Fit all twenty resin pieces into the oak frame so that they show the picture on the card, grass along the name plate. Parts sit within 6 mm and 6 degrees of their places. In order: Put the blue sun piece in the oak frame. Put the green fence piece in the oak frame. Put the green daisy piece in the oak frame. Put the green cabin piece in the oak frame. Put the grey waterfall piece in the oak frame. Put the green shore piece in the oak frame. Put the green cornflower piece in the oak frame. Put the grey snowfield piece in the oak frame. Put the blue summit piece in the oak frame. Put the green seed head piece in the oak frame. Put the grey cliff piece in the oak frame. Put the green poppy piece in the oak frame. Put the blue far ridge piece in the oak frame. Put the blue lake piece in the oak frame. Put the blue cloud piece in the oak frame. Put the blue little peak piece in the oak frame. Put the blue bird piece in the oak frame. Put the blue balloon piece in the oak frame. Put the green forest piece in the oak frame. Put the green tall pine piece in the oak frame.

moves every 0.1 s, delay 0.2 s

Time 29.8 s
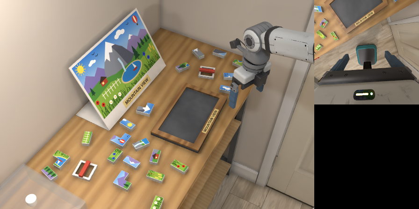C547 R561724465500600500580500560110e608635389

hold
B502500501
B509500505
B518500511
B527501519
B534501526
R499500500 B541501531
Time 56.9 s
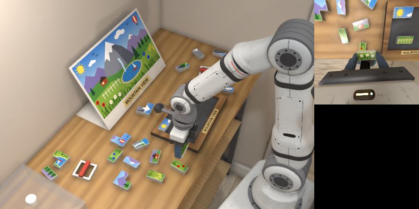C547 R513764448500600499541501591055e566635417

R524504548501503500500
R520510542501503499500
R516516533501502499500
R511519524
R507517514
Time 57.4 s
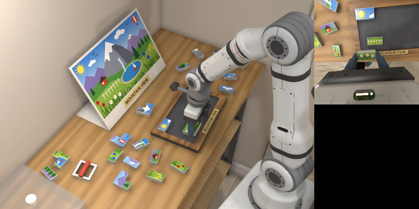C547 R525767472500600499545501589055e566636426

R503512507
R501507502
R500504500
hold
R500501500
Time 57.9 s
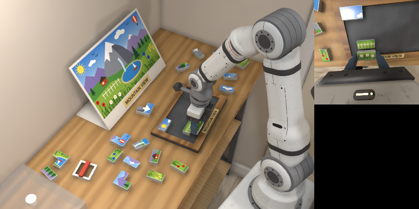C547 R527773477500600500545500589055e562639434

hold
R500500500
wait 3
R501500500
R502501500
R501503500
R500505500
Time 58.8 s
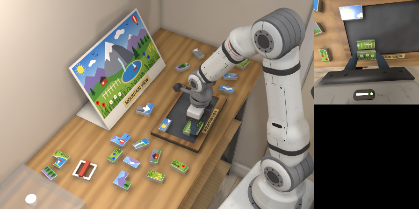C547 R527774477500600500545500589055e562639435

R498506501
R498506501
R499505500
R500505500
R501505500
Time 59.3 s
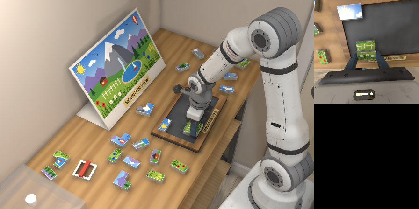C547 R527776478500600500545500589055e560640437

R501504500500501500500
hold
hold
hold
R501500499500500500512
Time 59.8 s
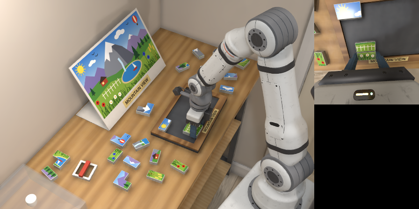C547 R527778477500600500546500589055e559641438

hold
hold
hold
R499497500
R499491500
R497483498500499500500
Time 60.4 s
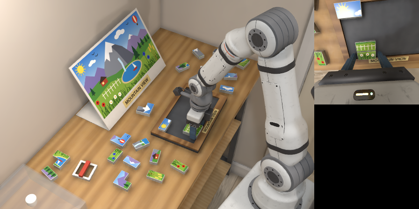C547 R528779477500600500546500589067e559641438

R491476494500498500500
R483477488500497500500
R474486481500496500500
R465494476500495500500
R457498472500493500500
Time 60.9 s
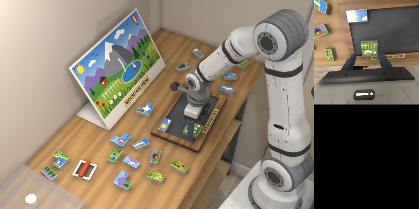C547 R524770475500600500543500590067e563638431

R454500469499493500500
R454501468499493500500
R457506470499493500500
R464513475500494501500
R472517481500496501500
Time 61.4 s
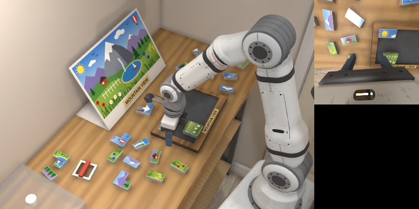C547 R500769459501600500532499595067e551640426

R482516488499497501500
R490511493
R496505497
R499501499500500500500
R500500500
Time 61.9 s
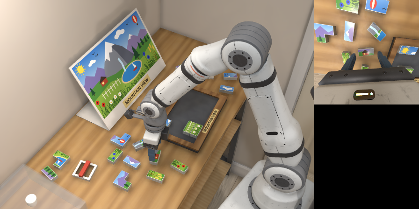C547 R490776451500600500526500596067e542644427

hold
hold
R500505500500499500500
R500510500
R500514500500499500500
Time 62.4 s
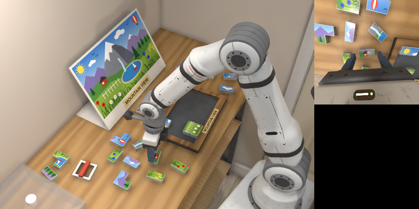C547 R489776451500600500526500597067e542644427

R500514500
R500511500
R500506500
hold
hold
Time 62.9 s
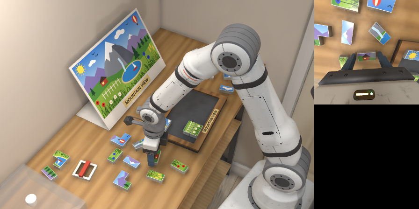C547 R489782451500600500525500597067e538646429

R500500500
hold
R500500500500500500484
hold
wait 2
R501499500
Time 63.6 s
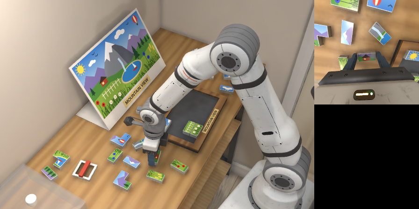C547 R489782451500600500525500597055e537647429

R501494500500500500494
R501487501
R502476503
R506468507500501500500
R512470515500503500500
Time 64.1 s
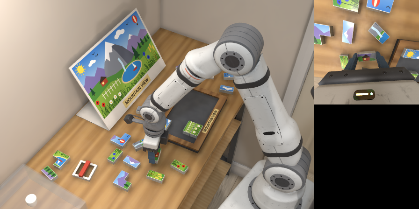C547 R490777452500600500525500597054e541644428

R518478523500505500500
R524489532500506500500
R528496538500507500500
R531499541500508499500
R531500542501508499500
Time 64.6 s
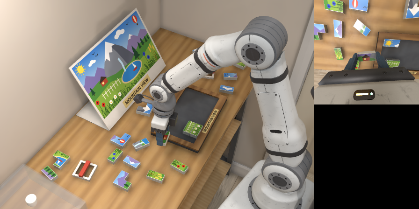C547 R500768465499600499533501594054e552640429

R528502537501507499500
R524504531501506500500
R517509522500504500500
R511513514500503500500
R505512507
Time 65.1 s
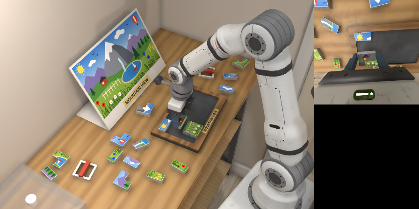C547 R513769482500600499544501590054e556641437

R502508502
R500504500
R500503500
hold
hold
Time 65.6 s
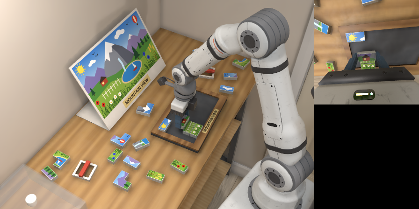C547 R514773484500600500545500589054e555642440

hold
R499500500
R498502501
R498504501
R498506501
R500506500
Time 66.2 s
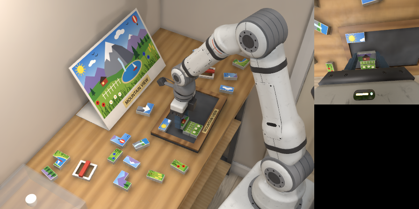C547 R514774484500600500545500589054e554643440

R501505500
R502505499
R501505499
R500505500
R500505500
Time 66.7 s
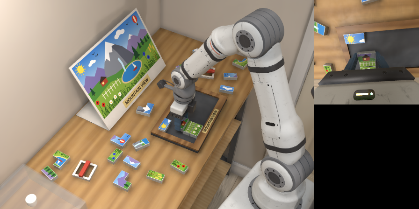C547 R514778484500600500545500589054e552644442

R500504500
hold
R500501500
R500501500500500500500
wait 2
R500501500500500500513
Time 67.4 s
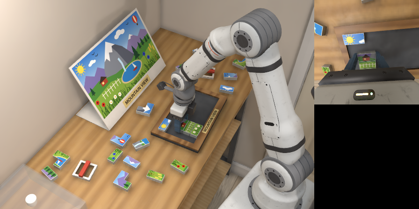C547 R514779484500600500545500589054e551645443

hold
hold
hold
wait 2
R500497500
R500492500
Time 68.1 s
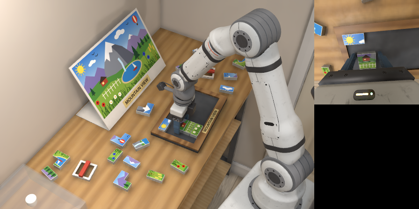C547 R514779484500600500545500589067e551645443

R497485498500502500500
R492477495500504500500
R484476491500507500500
R476483487500511500500
R467493483500515500500
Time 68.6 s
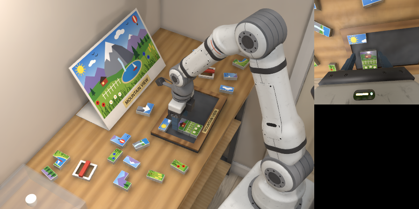C547 R511771482500600500550500587067e554642438

R459498478500518500500
R455500476500519500500
R454501475500519500500
R458505478499518500500
R465511481499516501500
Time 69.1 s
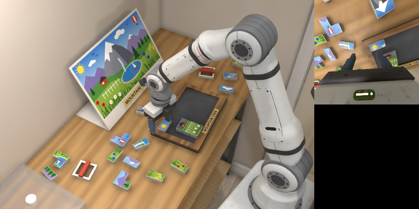C547 R492769473501600501572499569067e547643435

R474516486500512501500
R483515491500508501500
R491510495500505501500
R497504498
hold
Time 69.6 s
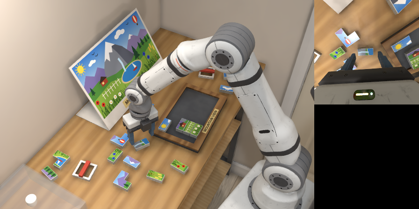C547 R478775465500600500586500551067e536649434

hold
R500505500
R500510499500501500500
R500514499
R500513500500501500500
R500510500
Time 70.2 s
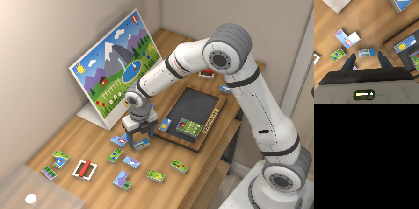C547 R477779464500600500587500550067e533651435

R500506500
hold
hold
hold
R500500500500500500483
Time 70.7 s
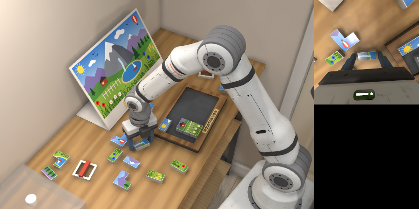C547 R477782464500600500587500549067e531652436

hold
hold
hold
hold
hold
R500497500500500500495
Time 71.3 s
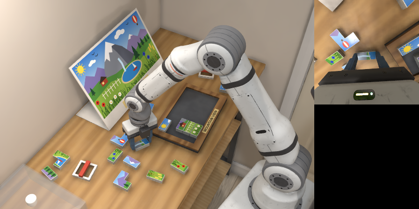C547 R477782464500600500587500549055e531652436

R500492500
R502482501500501500500
R505471503500503500500
R511466507500506500500
R518468511500511500500
R526477517499516499500
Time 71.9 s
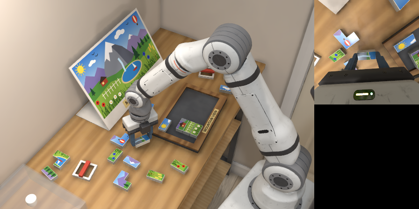C547 R478776465500600500588500548055e535649434

R533488523499519499500
R538496527500522500500
R542499529501524500500
R544499529500524499500
R544500530500524499500
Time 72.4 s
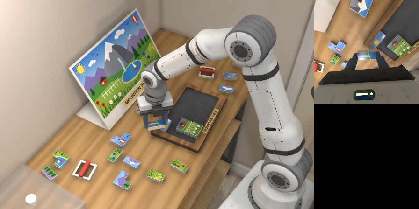C547 R492765475500600499598500520055e548643434

R542500530500524499500
R542501529501524499500
R537505526501522500500
R531511522501518500500
R523515516500514499500
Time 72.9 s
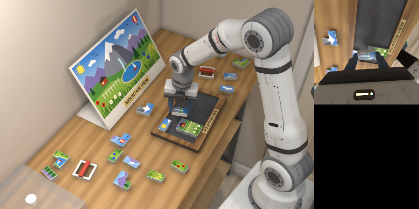C547 R517766491500600500596500473055e559641440

R515517511500509499500
R508514506500505500500
R504509502
R501505500
R500503500
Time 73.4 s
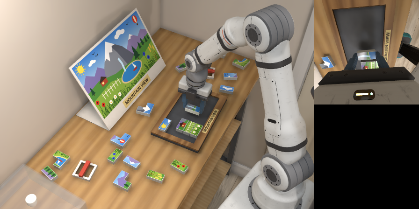C547 R525772498500600499590500455055e559644446

hold
hold
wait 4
R501501499500501500500
R501503499
R500505500
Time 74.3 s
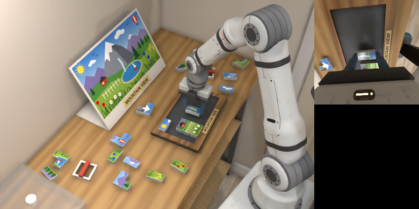C547 R526774498500600500589500455055e559644447

R500506500
R500506500
R500505500
R500505500
R500505500
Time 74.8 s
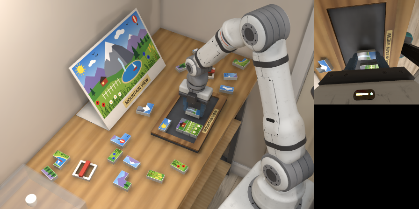C547 R526777498500600500589500454055e558645448

hold
R500502500
hold
hold
hold
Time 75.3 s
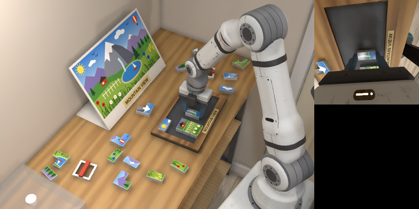C547 R526779498500600500589500454055e557646450

R500500500500500500512
hold
hold
hold
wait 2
R500496500
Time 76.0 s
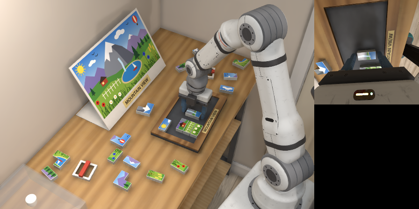C547 R526779498500600500589500454067e557646450

R501490500
R503481503
R507472509
R513472517500501500500
R519480526500502500500
R524489534500503500500
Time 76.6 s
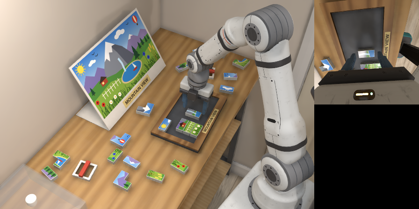C547 R528770500500600500589500454067e562643445

R529496541500503499500
R533499544500503499500
R534500546500503500500
R534500546500503500500
R534500546501503500500
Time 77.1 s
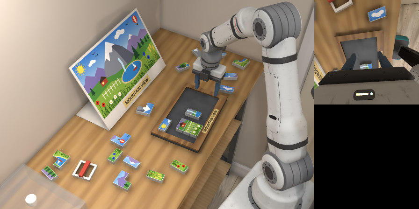C547 R540766518500600499587500450067e566645453

R534500546501503499500
R534500546501503499500
R534500547501503500500
R534500546500503500500
R533501545500503500500
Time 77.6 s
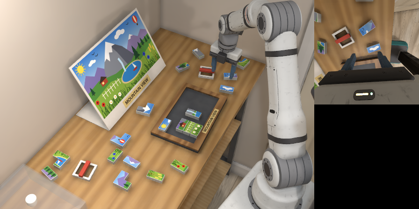C547 R558766542500600500584500446067e572653467

R532504544501503500500
R529511540501503500500
R525519534
R518522525500502499500
R512518516
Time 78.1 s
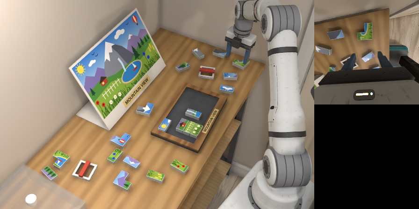C547 R576769566499600499581500441067e581669485

R506511509
hold
hold
hold
hold
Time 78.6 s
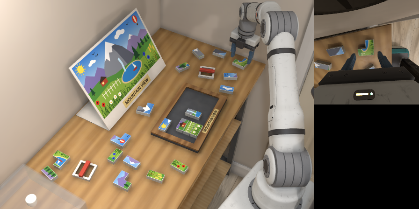C547 R581776573500600499580499440067e582675490

hold
R500505500
R500510501
R500514501
R499514501
R499510500
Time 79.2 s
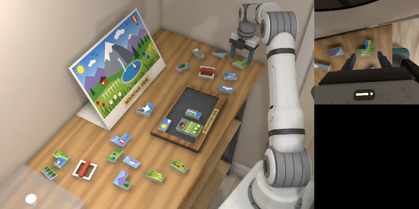C547 R581778573500600500580500440067e582676491

R500505500
hold
hold
R500500500
hold
